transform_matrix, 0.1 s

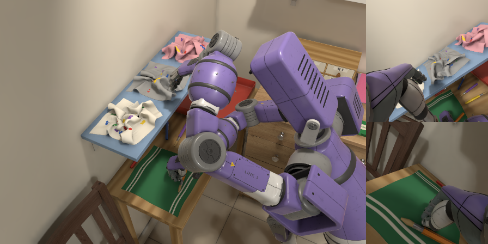R 523 95 23, 0 0 -100, 99 14 0, 0, tips 15 43 124, 21 53 126, 4 50 125, -13 50 121. L 485 9 449, 0 0 -100, -100 0 0, 96, tips 15 12 123, 21 -106 124, 4 -106 125, -13 -107 122. Base. Camera 117 732 1168, 34 -59 -73, -89 -46 -4
right matrix: -0.136 0.991 0.002 0.523 0.991 0.136 0.002 0.095 0.001 0.003 -1.000 0.023; gripper: 0.000; thumb: 0.015 0.043 0.124; index: 0.021 0.053 0.126; middle: 0.004 0.050 0.125; ring: -0.013 0.050 0.121
left matrix: 0.001 -1.000 0.000 0.485 -1.000 -0.001 -0.001 0.009 0.001 0.000 -1.000 0.449; gripper: 0.096; thumb: 0.015 0.012 0.123; index: 0.021 -0.106 0.124; middle: 0.004 -0.106 0.125; ring: -0.013 -0.107 0.122
base: 0.000 0.000 0.000

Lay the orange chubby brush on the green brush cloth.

right matrix: -0.145 0.989 0.003 0.521 0.989 0.145 0.002 0.085 0.002 0.003 -1.000 0.036; thumb: 0.016 0.045 0.123; index: 0.021 0.050 0.125; middle: 0.004 0.049 0.125
